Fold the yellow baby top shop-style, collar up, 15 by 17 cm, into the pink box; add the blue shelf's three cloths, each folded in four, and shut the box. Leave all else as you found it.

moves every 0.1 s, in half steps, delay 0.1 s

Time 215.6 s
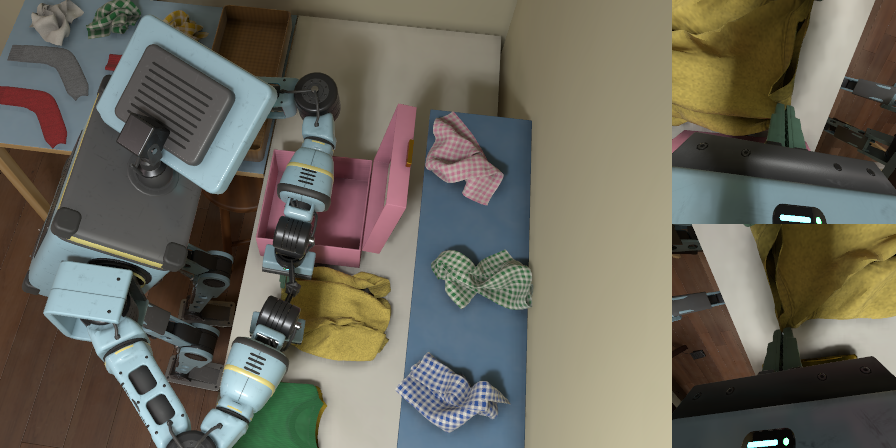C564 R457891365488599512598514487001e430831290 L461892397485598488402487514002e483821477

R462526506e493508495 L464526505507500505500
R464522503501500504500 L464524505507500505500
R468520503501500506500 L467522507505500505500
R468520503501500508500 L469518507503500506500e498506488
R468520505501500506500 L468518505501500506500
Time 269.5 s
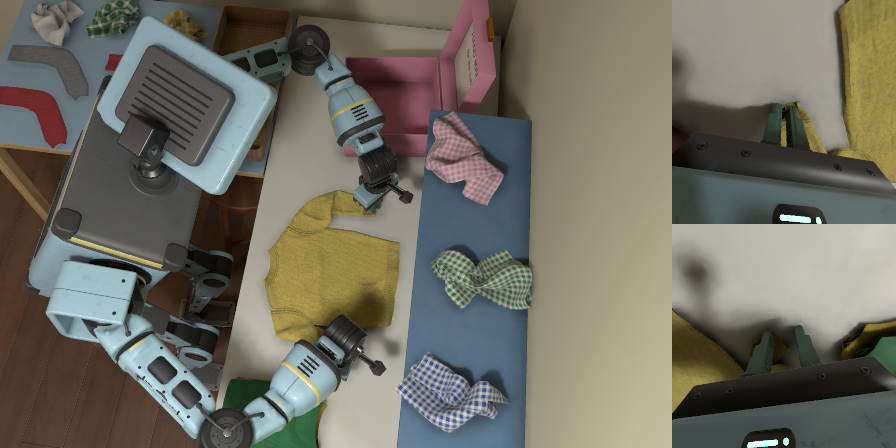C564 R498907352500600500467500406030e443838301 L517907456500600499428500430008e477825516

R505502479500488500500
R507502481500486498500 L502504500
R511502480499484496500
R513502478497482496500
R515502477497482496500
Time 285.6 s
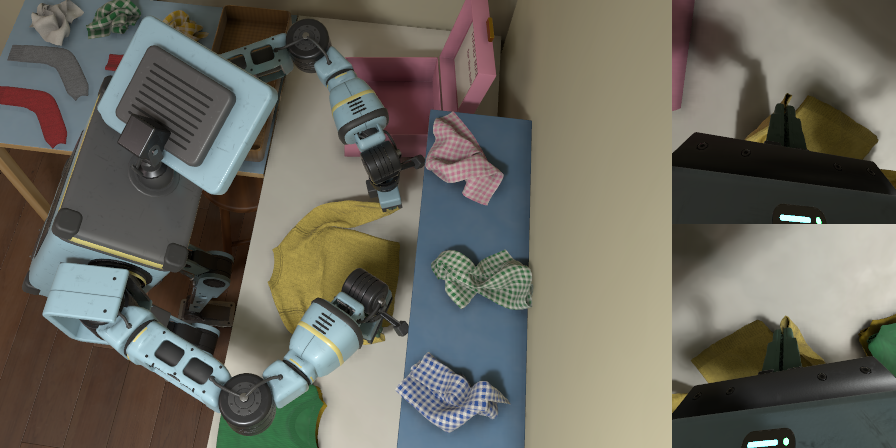C564 R516882365515599493457500410002e454825315 L527883444517599503518500402003e479811507

R510524523498500498500 L504524475499500496500
R512518523499500496500 L505518477
R509524521 L503522479502500498500
R509524519500500498500 L505524479
R509526517498500498500 L505526479500500498500
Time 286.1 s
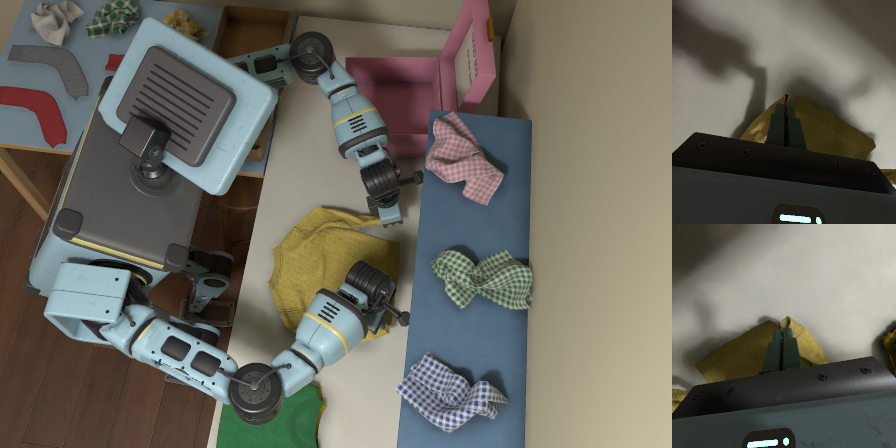C564 R520889372518598492457500410002e458830321 L528889437519598504518500402003e482815499

R508528515 L505528483499500496500
R508528515500500498500 L504528485
R508526513499502496500 L502528486500500498500
R505526509 L502526488500500498500
R503526510500500498500e504506512 L502526490500500498500
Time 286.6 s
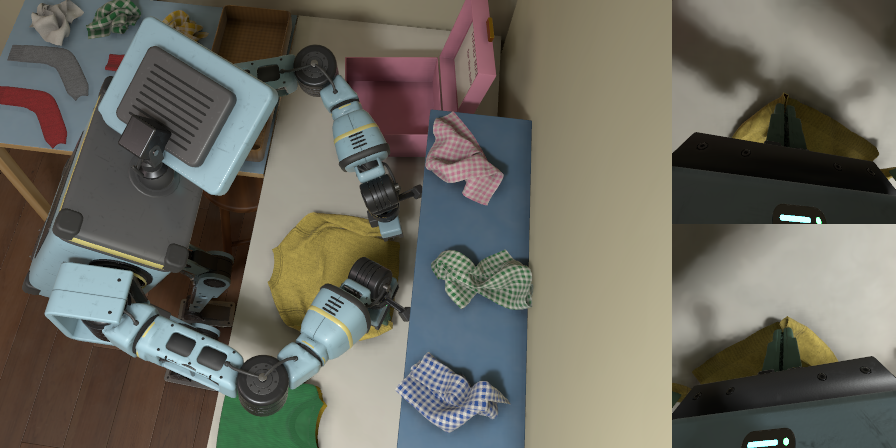C564 R522896376520598490456500410002e460834325 L529897433522598504518500402003e483819495

R503526508 L503526491502500498500
R505526507500500498500 L503526493
R503530506 L501528494500500498500
R503522504498500498500 L501522496
R502516502 L501516496500500498500
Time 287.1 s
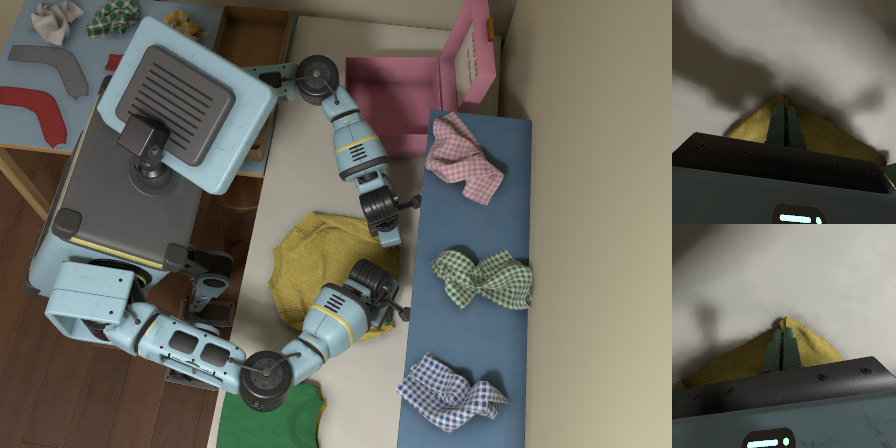C564 R523903378521597490457500410002e460837327 L530904430523597504518500402003e483823492

R500508502
hold
hold
hold
R502500502500500500510 L500500498500500500506
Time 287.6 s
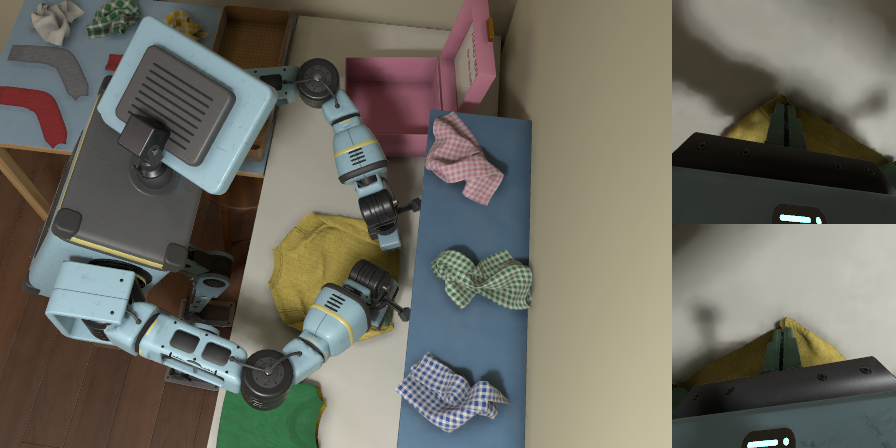C564 R523905378522597489457500410002e461837328 L530905430524597504518500402003e484824492

R503500504500500500512 L501500496500500500511
R503500506 L501500494
R503500506500500500507 L501500494500500500507
R503500508 L501500494
R503500508500500500507 L501500494500500500507e500492490
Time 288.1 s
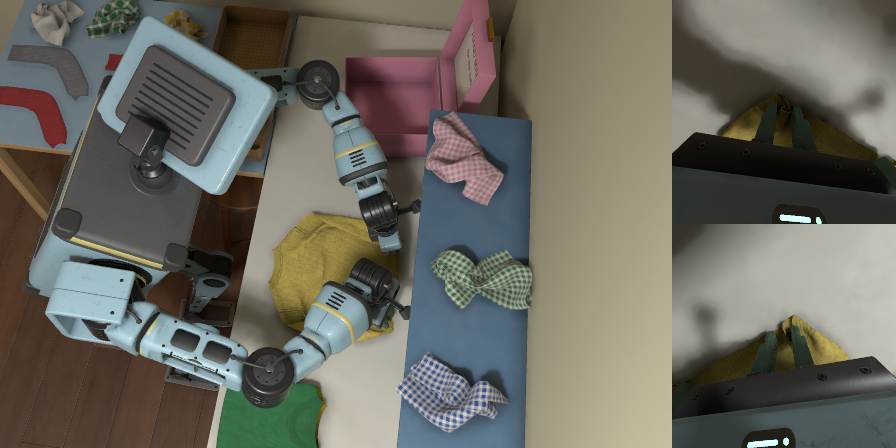C564 R524905379522597489457500410021e461837329 L530905429524597504518500402021e484824491

R503500508 L501500492e502494486
R503500508 L502500490
R503500508 L502500490
R503498510 L503498491
R503496510 L501496492
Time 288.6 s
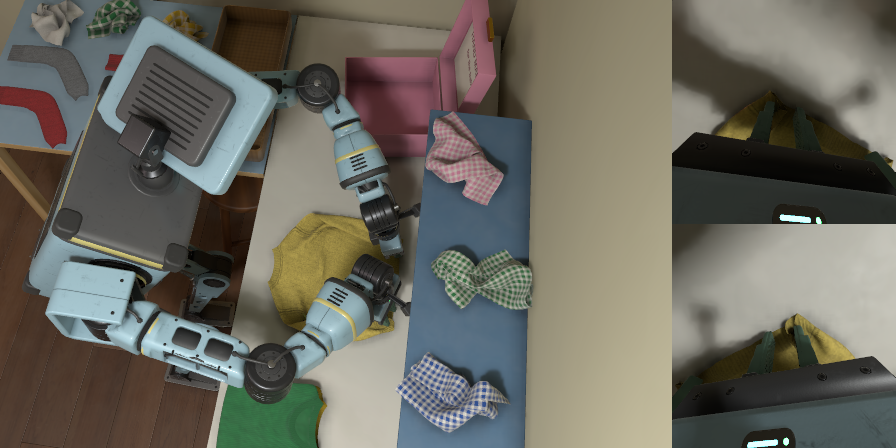C564 R525904382522597489457500410028e462838332 L531905426524597504518500402028e484824488

R503494506 L501494492
R500486502500498500500 L499488496500502500500
R498478500500496500500 L498480500500504502500
R496468499502496502500 L496470503500504502500
R494462499502496502500 L495464505500504502500
